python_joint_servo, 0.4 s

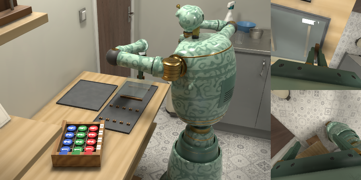R joints 131 86 -110 135 -121 118 -76, 341 -353 990, 0 0 -100, -100 8 0, 110. L joints 104 23 -97 110 123 -100 137, 427 51 924, -1 0 -100, 34 -94 0, 11. Torso joints 270. Base. Camera -695 1463 1820, 56 -68 -48, -77 -64 1
right.servo_j([2.283, 1.504, -1.917, 2.362, -2.113, 2.059, -1.327])
right.gripper.move(0.110)
left.servo_j([1.817, 0.399, -1.694, 1.920, 2.140, -1.752, 2.399])
left.gripper.move(0.011)
torso.move(0.270)
base.move(0.000, 0.000, 0.000)

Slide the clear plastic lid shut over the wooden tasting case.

right.servo_j([2.280, 1.503, -1.919, 2.361, -2.113, 2.055, -1.325])
left.servo_j([1.913, 0.630, -1.662, 2.020, 2.271, -1.834, 2.339])
left.gripper.move(0.000)
torso.move(0.271)
